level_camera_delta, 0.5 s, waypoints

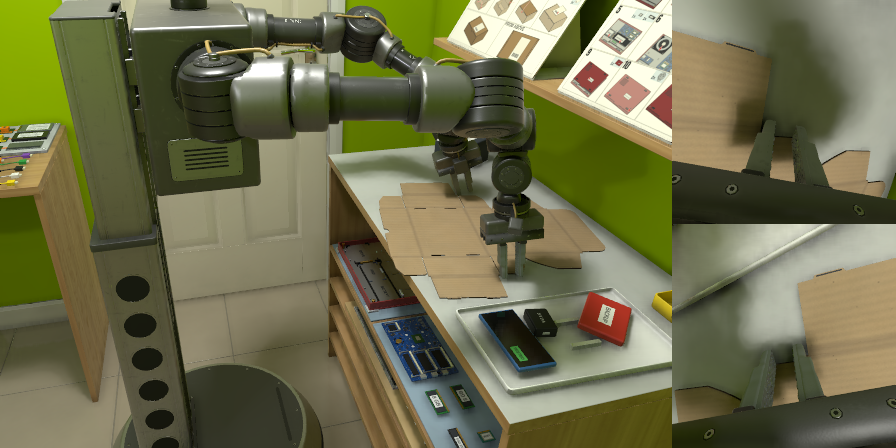R 361 617 914, 13 98 -13, -99 13 -5, 20. L 340 614 1285, 33 93 14, 94 -34 5, 20. Base. Camera 633, 1 49 87, 100 -1 0

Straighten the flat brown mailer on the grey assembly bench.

R475500569501480503501 L413504554496480526501
